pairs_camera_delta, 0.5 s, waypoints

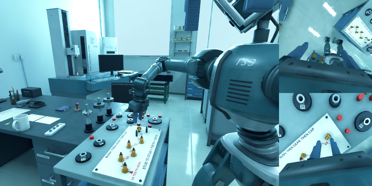R -10 144 827, -8 89 45, 68 -28 67, 30. L 92 -97 184, 0 97 26, -15 -25 96, 110. Base. Camera 445, 0 -97 -26

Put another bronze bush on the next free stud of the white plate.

R: position x=+3 y=+8 z=+6 rotation rx=+12.3 ry=+26.2 rz=+15.6 | L: position x=+0 y=+0 z=+0 | base forward=+0 left=+0 turn_left=+0.0
